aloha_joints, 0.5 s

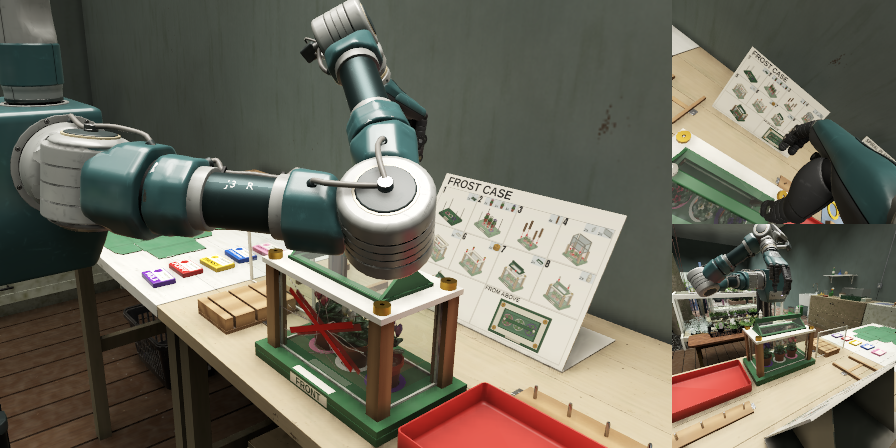R joints 82 56 -49 118 -111 102 -129, 505 -194 375, 1 0 -100, 100 0 1, 67, tips 15 4 124, 24 85 126, 6 87 125, -10 41 66, -21 39 60. Torso joints 746. Base. Camera -129 -849 565, 60 74 -30, 78 -63 1
[1.439, 0.971, -0.850, 2.054, -1.929, 1.785, -2.255, 0.70, 0.015, 0.004, 0.124, 0.024, 0.085, 0.126, 0.006, 0.087, 0.125, -0.010, 0.041, 0.066, -0.021, 0.039, 0.060, 0.746, 0.000, 0.000, 0.000]

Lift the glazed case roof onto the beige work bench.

[1.312, 1.028, -0.885, 2.277, -1.990, 1.741, -2.079, 0.46, 0.015, 0.017, 0.124, 0.024, 0.075, 0.125, 0.006, 0.076, 0.125, -0.010, 0.040, 0.066, -0.021, 0.039, 0.060, 0.746, 0.000, 0.000, 0.000]
